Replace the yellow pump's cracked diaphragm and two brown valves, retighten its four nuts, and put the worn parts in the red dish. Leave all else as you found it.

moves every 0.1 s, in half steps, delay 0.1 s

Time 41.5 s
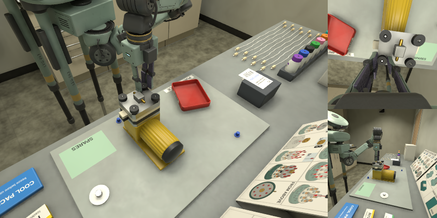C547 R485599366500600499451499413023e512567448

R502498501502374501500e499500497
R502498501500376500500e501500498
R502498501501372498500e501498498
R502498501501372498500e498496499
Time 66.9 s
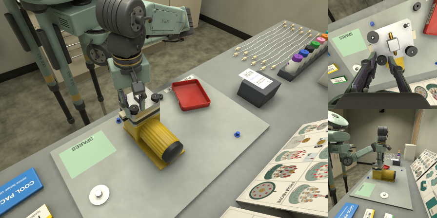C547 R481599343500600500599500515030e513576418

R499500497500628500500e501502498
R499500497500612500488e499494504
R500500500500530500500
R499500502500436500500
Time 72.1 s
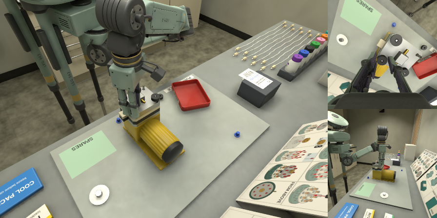C547 R481599343500600500551500586030e514577417

R500500500500626500500e497492503
R501500498500628500500e499500497
R501500498500626500500e501500498
R500502500500630500500e501502498
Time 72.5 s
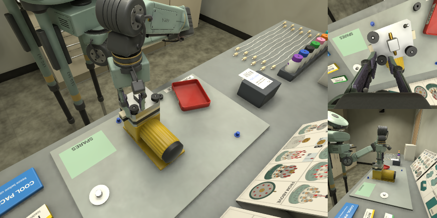C547 R481599343500600500599500516030e513576417

R500500500500628500500e500500500
R498500499500620500500e497492503
R498500499500578500500e495486507
R500500500500532500500
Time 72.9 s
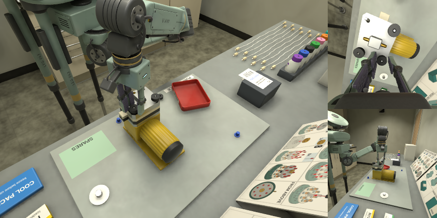C547 R480599343500600500577500436030e513575418

hold
hold
R500500500500450500488
R499500502500400500500
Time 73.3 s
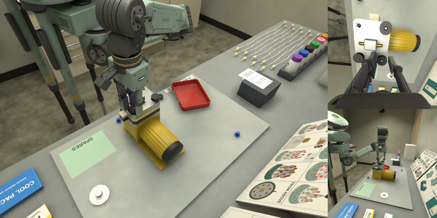C547 R481599342500600500574500433030e512574419

R499498502500374500500
R500498500500374500500e487472517
R501498498500372500500e497494503
R503498499500372500500e500500500
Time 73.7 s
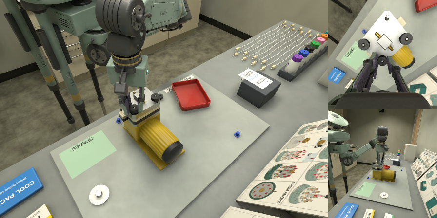C547 R480599343500600500599500513023e510567423

R503498499499372497492e500500500
R502498501499370497500e501502498
R502498501501372498500e503506497
R502498501501374498500e498498499
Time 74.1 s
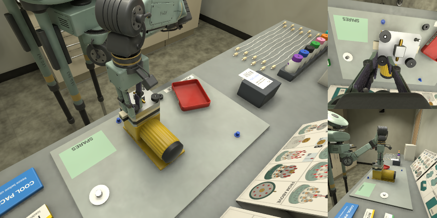C547 R480599343500600500552500585023e510568423

R502498501501372498500e497496501
R502498501501372498500e498498499
R502498501501374498500e493486506
R502498501501392498510
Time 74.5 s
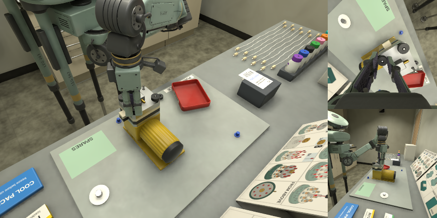C547 R480599343500600500466500594023e510567423

R501498503501472498507
R501498503500564500500
R500502500502614501500e524552471
R501502498500626500500
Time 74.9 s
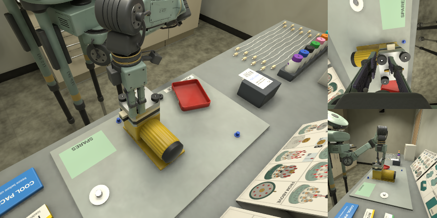C547 R480599343500600500464500593030e511570422

R501500498500626500500
R502500501500628500500e509526482
R502500501501628498500e503510493
R500500500500626500500e501502498
